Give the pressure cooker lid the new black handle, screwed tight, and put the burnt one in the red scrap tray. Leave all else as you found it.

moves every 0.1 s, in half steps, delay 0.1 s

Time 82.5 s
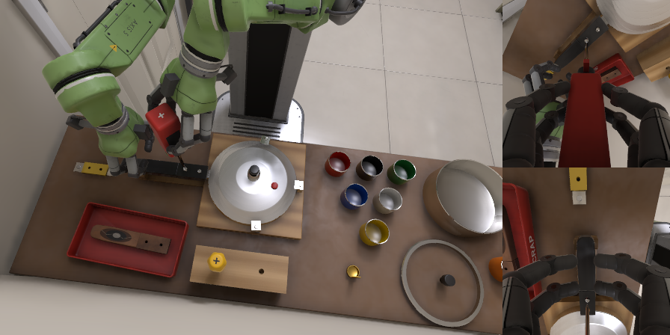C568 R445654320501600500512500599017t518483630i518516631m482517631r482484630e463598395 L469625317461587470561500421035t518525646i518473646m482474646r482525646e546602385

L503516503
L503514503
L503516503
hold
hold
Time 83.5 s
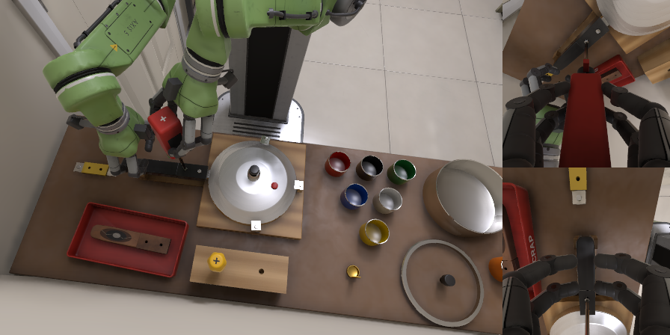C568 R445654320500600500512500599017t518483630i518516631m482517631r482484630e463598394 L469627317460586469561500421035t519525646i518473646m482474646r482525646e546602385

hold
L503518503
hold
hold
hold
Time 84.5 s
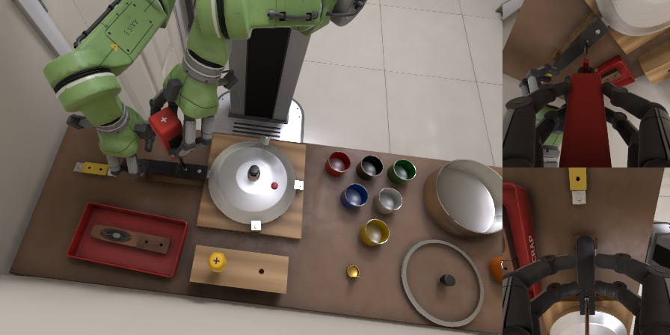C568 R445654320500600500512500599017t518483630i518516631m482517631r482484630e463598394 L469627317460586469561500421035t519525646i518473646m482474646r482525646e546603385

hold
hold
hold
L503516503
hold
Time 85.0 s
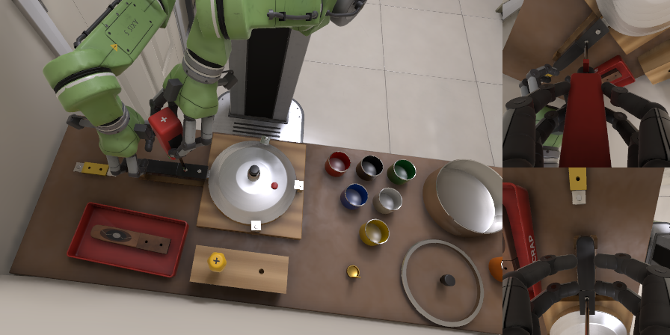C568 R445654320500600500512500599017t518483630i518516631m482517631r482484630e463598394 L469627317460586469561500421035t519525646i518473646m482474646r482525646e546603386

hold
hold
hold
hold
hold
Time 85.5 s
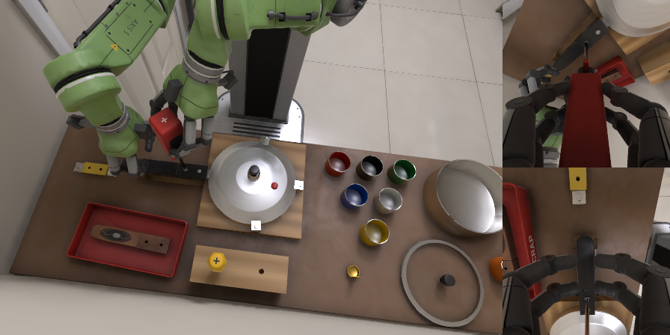C568 R445654320500600500512500599017t518483630i518516631m482517631r482484630e463598394 L469628317460586469562500421035t519525646i518473646m482474646r482525646e546603386

hold
hold
hold
hold
hold
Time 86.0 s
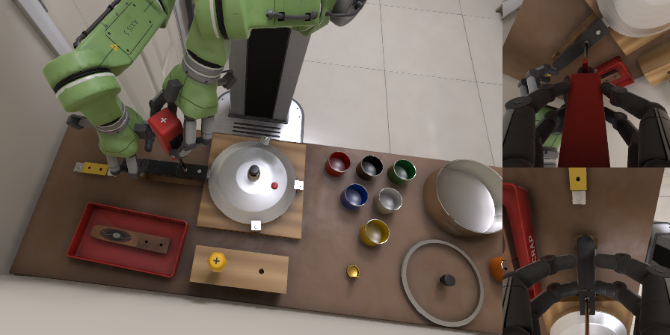C568 R445654320501600500512500599017t518483630i518516631m482517631r482484630e463598394 L469628317461586468563500422035t519524645i518473646m482474646r482526646e546603386

hold
hold
hold
hold
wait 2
Re501488501 L502496504501496499500e501506501
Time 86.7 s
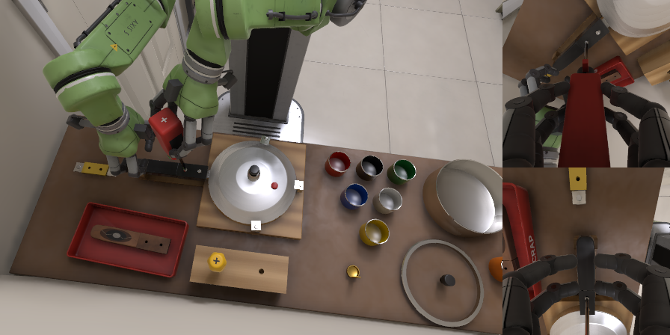C568 R445654320500600500512500599017t518483630i518516631m482517631r482484630e463598394 L469628317460586468562500422035t519524645i518473646m482474646r482525646e546603386

L502476504501488499500
L504452501499486499500t499476491i501539482m501537482
R503494503 L511432500499486499500
R502470504 L525430488500484500500
R502446504t500497500i500503500m500503500r500497500e498492493 L539432470500480500500
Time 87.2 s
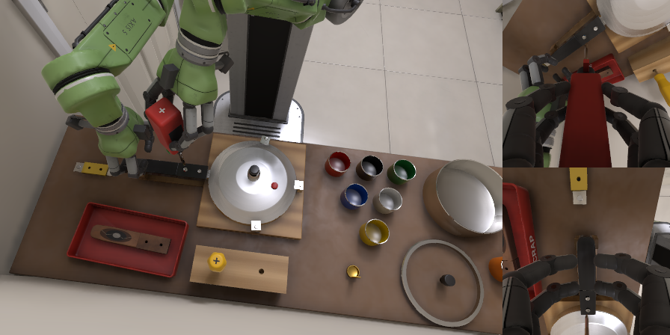C568 R445653320501600500512500599017t518483630i518516631m482517631r482484630e464597395 L471618317465587464571499429035t518525646i518474646m482474646r482525646e544600385

R501438501t500492501i500509500m500508500r500491500e498494490 L552456444500476500500
R500440500t500487500i500514500m500514500r500486500 L558484423500472500500
R499442499t500484505i500517506m500517506r500483506e497482489 L562500413500472500500
R499446501t500485509i500515509m500515509r500486509e497486489 L564500414500472500500
R497450503t500490509i500511509m500511509r500489509e497486489 L564500417499470499500
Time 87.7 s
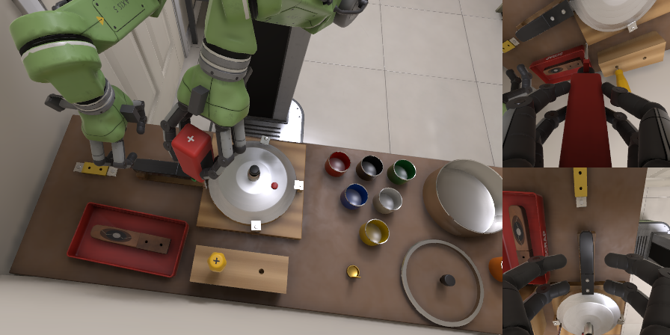C568 R444636320500600500512500599052t518466635i518534636m482534636r482466636e463593393 L487612296475587458587500450035t518525646i518474646m482474646r482525646e544596375

R499454504r500494506e497484489 L562496416497470500500
R499472504t500498503 L562498416497470500500
R500490503t500497502i500501501m500501501r500499501 L564498414497470500500
R501498501t500499500 L562500416500470500500
Rt500501499 L560502419500472500500
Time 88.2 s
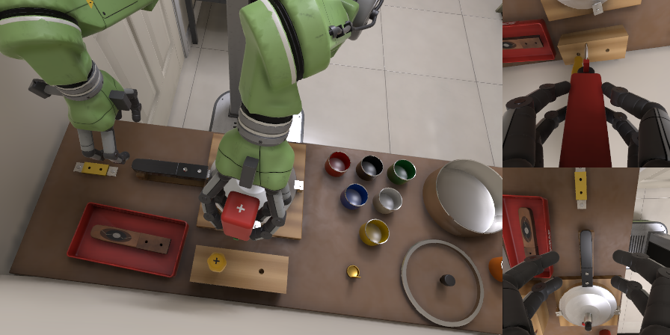C568 R444630320500600500512500599064t518460642i518540641m482540641r482460641e462590392 L502612275487587452596500473035t518525646i518474646m482474646r482525646e544593366

Rt500501499 L547510435497478500500
L533522456497484500500
L516534482
L507536498
L500524506
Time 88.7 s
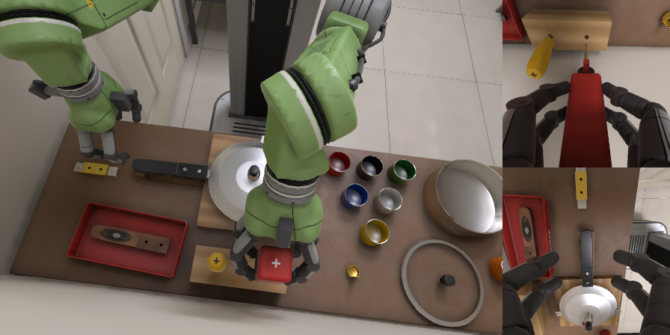C568 R444630320500600500512500599064t518461641i518540641m482540641r482460641e462590392 L511619262494587451599499488035t518525646i518474646m482474646r482525646e545593358

hold
hold
hold
L503508503
L504516504
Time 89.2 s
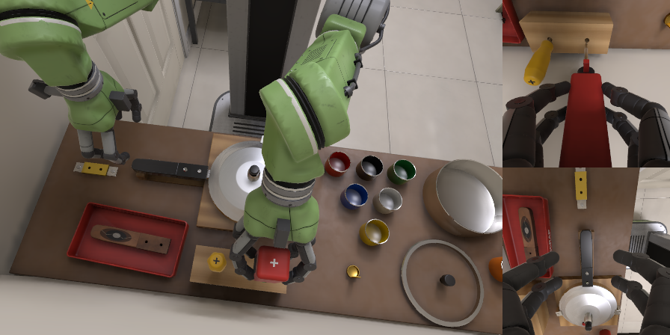C568 R444630320501600500512500599064t518461641i518540641m482540641r482460641e462590392 L511620262494587451599499488035t518525646i518474646m482474646r482525646e545593358

L504520504
L503522503
L502532504
L502544504
L500548503
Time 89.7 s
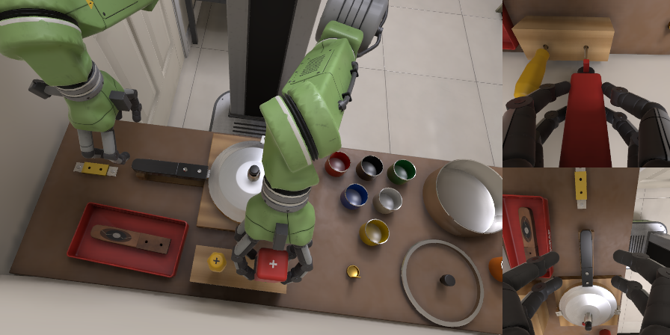C568 R444630320501600500512500599064t518461641i518540641m482540641r482460641e462590392 L511630262494587451599499488035t518525646i518474646m482474646r482525646e546598360

L500546503
L503534503
L503520503
L503508503
hold
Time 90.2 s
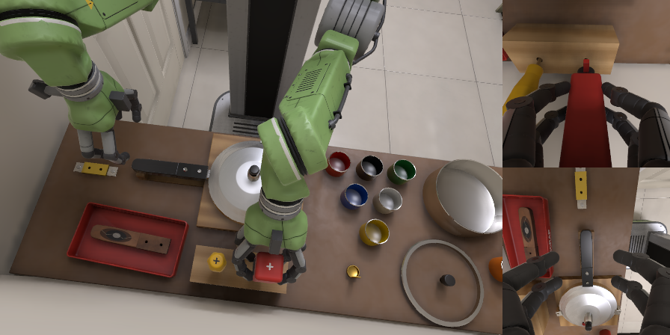C568 R444630320501600500512500599064t518461641i518540641m482540641r482460641e462590392 L511639262494587451599499487035t518525646i518474646m482474646r482525646e547601361

hold
L500500503t500487496i500520494m500520494r500481494
Lt500500499i500501500m500501500r500499500
Lt500501500i500499500m500499500r500501500
Lt500501500i500499500m500499500r500501500
Lt500501500i500498500m500499500r500501500
Lt500502500i500498500m500498500r500502500
Lt500509500i500491500m500491500r500509500
Lt500512500i500489500m500488500r500512500
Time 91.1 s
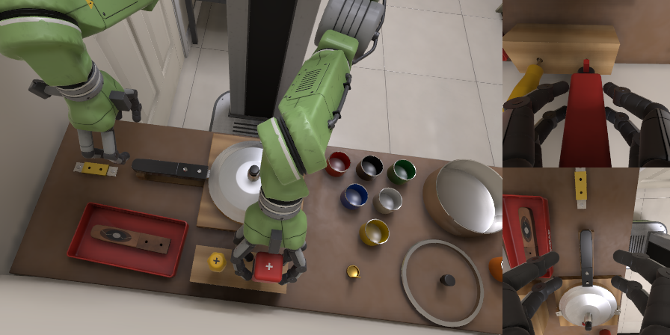C568 R444630320501600500512500599064t518461641i518540641m482540641r482460641e462590392 L511639262494587451599499487043t518529646i518470646m482471647r482529647e547601362

Li500491500m500490500r500510500
Lm500495500
hold
hold
L505494515
L507490539
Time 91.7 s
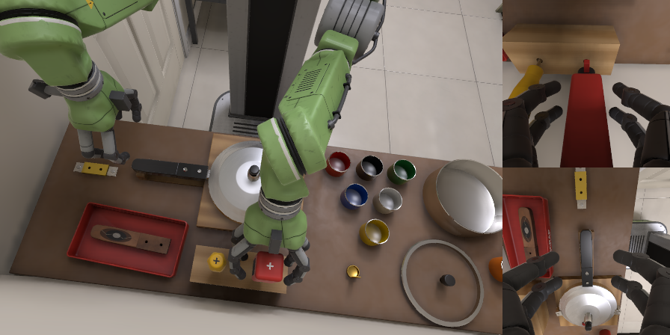C568 R444630320501600500512500599064t518461641i518540641m482540641r482460641e462590392 L511639262494587451599499487064t518540646i518460646m482460647r482540647e547601362

L508486559
L509482566
L511472573
L511464582
L510462580
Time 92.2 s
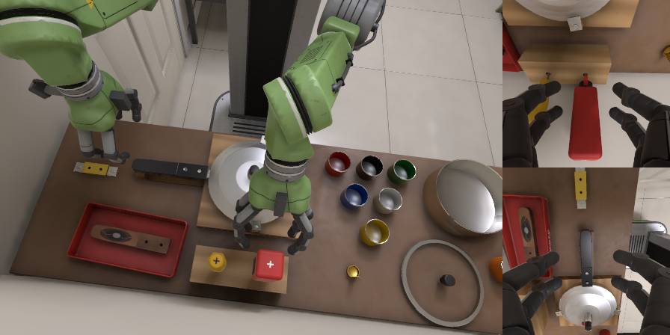C568 R444630320501600500512500599064t518461641i518540641m482540641r482460641e462590392 L514634278494586450599500487064t518540646i518460646m482460647r482540646e552606376

L508466568
L506476544
L503488520
hold
hold
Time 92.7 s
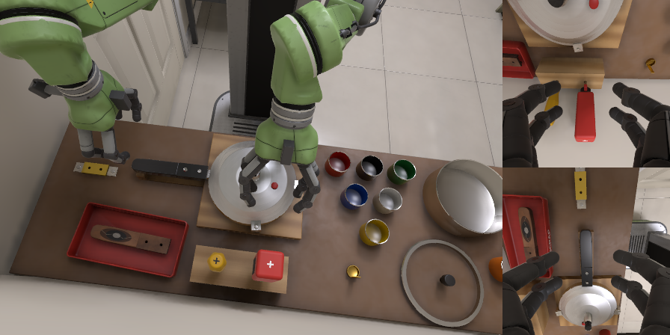C568 R444630320501600500512500599064t518461641i518540641m482540641r482460641e462590391 L515627291494587450599500487064t518540646i518460646m482460647r482540646e554606382

hold
L500498503
hold
hold
hold
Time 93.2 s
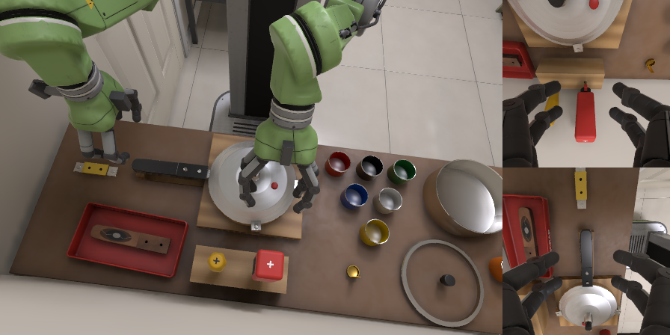C568 R444630320500600500512500599064t518461641i518540641m482540641r482460641e462590392 L515627290494587451599499488064t518540646i518460646m482460647r482540646e554606382

hold
hold
hold
hold
hold
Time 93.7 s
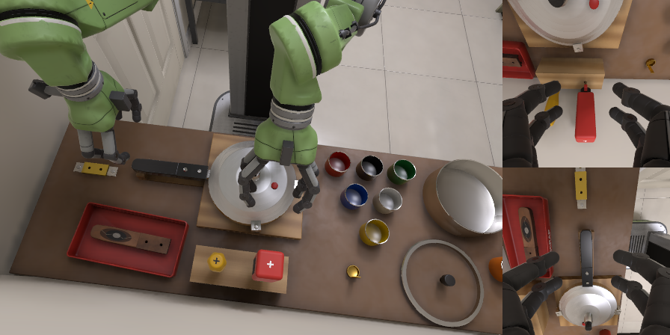C568 R444630320501600500512500599064t518461641i518540641m482540641r482460641e462590391 L515627290494587451599499487064t518540646i518460646m482460647r482540646e554606382

hold
hold
hold
hold
hold
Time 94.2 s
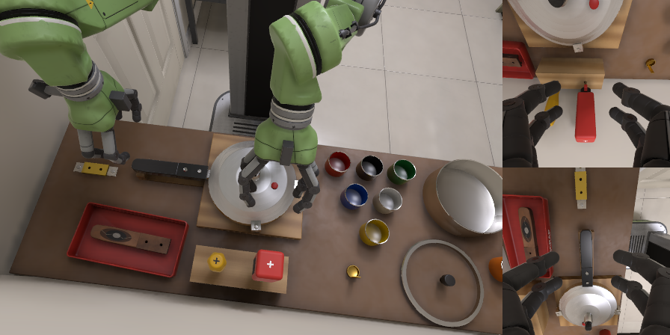C568 R444630320500600500512500599064t518461641i518540641m482540641r482460641e462590391 L515627290494587451599499487064t518540646i518460646m482460647r482540646e554606382

done
